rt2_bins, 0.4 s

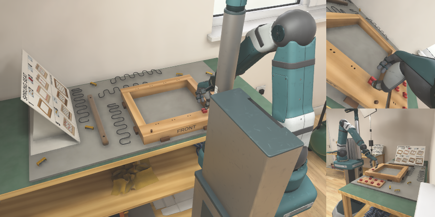R 52 455 97, -1 0 -100, 2 100 0, 38, tips 14 20 123, 22 74 126, 4 72 125. Base. Camera -484 -400 830, 30 74 -61, 92 -38 -1

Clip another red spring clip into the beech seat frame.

0 130 187 129 128 128 128 165 128 130 129 128 127 128 128 127 129 128 128 128
